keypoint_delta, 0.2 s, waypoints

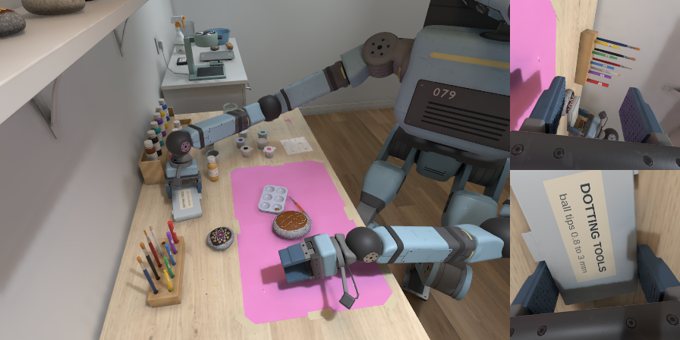R -252 625 670, -5 98 -17, -96 -9 -27, 85. L 60 553 341, -96 21 -17, -21 -98 -4, 62. Camera 1397, -2 63 78, 100 3 0

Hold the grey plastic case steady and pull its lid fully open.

R501492500490499497510501502 L500500500
